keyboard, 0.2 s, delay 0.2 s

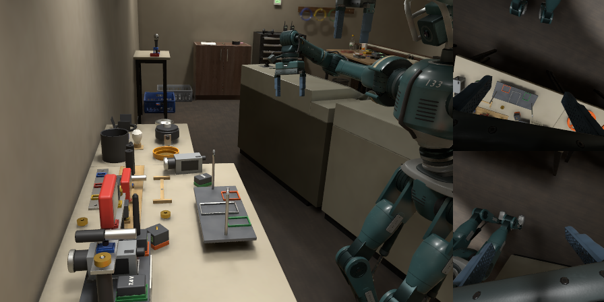R 261 346 1585, 6 98 -21, -66 20 73, 110. L 336 87 1140, 0 100 0, 31 0 -95, 110. Base. Camera 628, 1 35 94, 100 -4 0

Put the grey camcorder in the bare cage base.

R> a5 s7 i3 e6
